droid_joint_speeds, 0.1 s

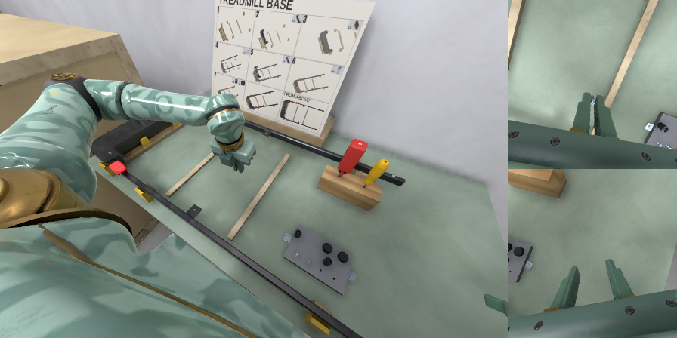R joints -11 65 19 132 -136 87 -25, 404 -354 153, 43 25 -87, 51 -86 1, 40. L joints 92 65 -93 130 -137 99 45, 413 265 148, 17 2 -98, 15 -99 1, 8. Torso joints 302. Base. Head 32 50. Camera 146 41 553, 54 34 -77, 53 -85 0

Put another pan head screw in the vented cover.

[0.00, 0.00, 0.01, 0.00, 0.00, 0.00, -0.01, 0.63, -0.07, 0.72, 0.08, -0.05, 0.11, -0.16, -0.20, 1.00, 0.000, 0.000, 0.000, 0.00, 0.00, 0.00]
